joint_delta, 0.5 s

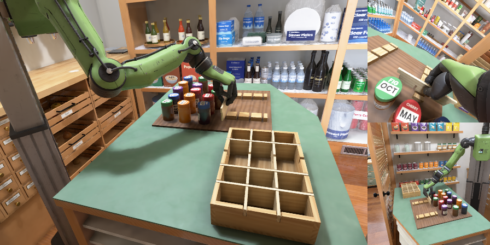R joints 5 33 97 -77 59, 497 -434 973, 8 -4 -100, 60 -80 8, 0, tips 16 38 124, 24 53 125, 6 53 125, -10 41 58. Torso joints 867. Base. Camera -39 -990 1293, 47 75 -46, 82 -57 -8

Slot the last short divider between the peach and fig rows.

R532530590376509500t503518493i497490496m499491496r500500500 B500500500
